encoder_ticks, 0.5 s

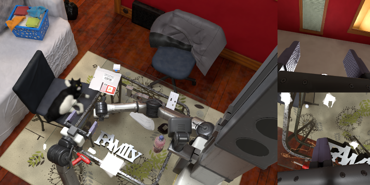R joints 63 16 -58 62 -134 95 94, 675 -156 900, 13 -11 -98, -85 -53 -6, 0. L joints 86 24 -29 78 -59 69 -27, 555 98 1468, 0 -100 0, 100 0 0, 94. Torso joints 340. Base. Camera 191 420 2482, 19 -47 -86, -88 -46 6
2768,2229,1387,2757,528,3125,3120,0,3031,2316,1722,2940,1376,2837,1740,94,340,0,0,2048

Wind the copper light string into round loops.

2814,2267,1359,2880,532,3118,2979,0,3031,2316,1722,2940,1375,2837,1740,94,340,0,0,2048
